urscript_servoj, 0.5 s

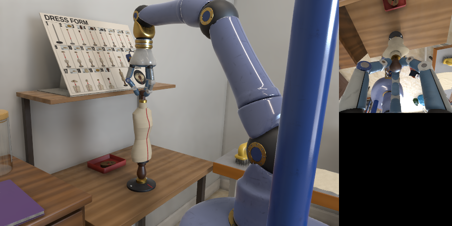R joints 8 31 13 60 -6 89 118, 587 -7 353, 0 1 -100, -43 -90 0, 20, tips 0 -18 144, 16 9 145, -16 9 145. Torso joints 464. Base. Camera -236 502 492, 78 -59 -21, -60 -80 4
servoj([0.1448, 0.5449, 0.2273, 1.0549, -0.1098, 1.5570, 2.0671])
rq_move(218)
set_thumb([0.000, -0.018, 0.144])
set_index([0.016, 0.009, 0.145])
set_middle([-0.016, 0.009, 0.145])
set_torso([0.464])
set_base([0.000, 0.000, 0.0000])

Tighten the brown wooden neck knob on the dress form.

servoj([0.1808, 0.5502, 0.2906, 1.0530, -0.1379, 1.5586, 1.7074])
rq_move(208)
set_thumb([0.000, -0.021, 0.145])
set_index([0.018, 0.010, 0.145])
set_middle([-0.019, 0.011, 0.145])
set_base([0.000, 0.000, 0.0003])
